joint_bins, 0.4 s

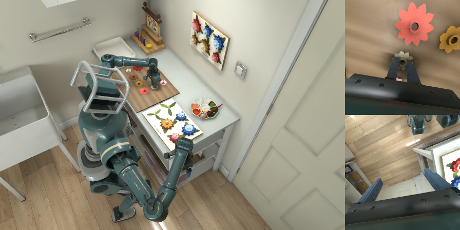R joints 109 81 -88 124 -75 105 -135, 330 -338 182, 0 1 -100, -1 100 1, 110. L joints 76 71 -81 94 85 -86 37, 447 416 25, 0 -1 -100, -23 97 -1, 21. Torso joints 310. Base. Camera 35 -843 1335, 26 57 -78, 92 -39 2

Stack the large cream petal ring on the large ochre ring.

128 128 128 128 128 128 128 255 142 129 139 134 134 105 132 37 128 128 128 128
